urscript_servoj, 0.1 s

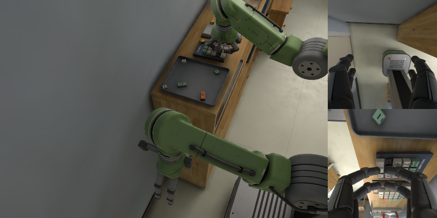R joints 6 -12 41 87 102 146 104, 453 -315 43, 2 -31 -95, 100 5 0, 6, tips 18 -11 131, 18 11 130, -18 11 131, -18 -11 130. L joints 7 -32 72 73 118 150 -159, 419 242 63, 0 0 -100, 0 -100 0, 126, tips 18 74 147, 18 -74 147, -18 -74 147, -18 74 147. Torso joints 758. Base. Camera 284 452 749, 31 -48 -82, -90 -43 -9
servoj([0.1081, -0.2052, 0.7176, 1.5138, 1.7824, 2.5510, 1.8195]) # right
rq_move(243) # right
set_thumb([0.018, -0.011, 0.131]) # right
set_index([0.018, 0.011, 0.130]) # right
set_middle([-0.018, 0.011, 0.131]) # right
set_ring([-0.018, -0.011, 0.130]) # right
servoj([0.1306, -0.5620, 1.2602, 1.2815, 2.0652, 2.6141, -2.7774]) # left
rq_move(0) # left
set_thumb([0.018, 0.074, 0.147]) # left
set_index([0.018, -0.074, 0.147]) # left
set_middle([-0.018, -0.074, 0.147]) # left
set_ring([-0.018, 0.074, 0.147]) # left
set_torso([0.758])
set_base([0.000, 0.000, 0.0000])

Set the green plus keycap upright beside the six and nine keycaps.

servoj([0.0256, -0.1655, 0.6996, 1.4863, 1.7850, 2.5473, 1.8320]) # right
rq_move(194) # right
set_thumb([0.018, -0.024, 0.131]) # right
set_index([0.018, 0.024, 0.130]) # right
set_middle([-0.018, 0.025, 0.131]) # right
set_ring([-0.018, -0.024, 0.130]) # right
servoj([0.1310, -0.5600, 1.2586, 1.2803, 2.0661, 2.6133, -2.7770]) # left
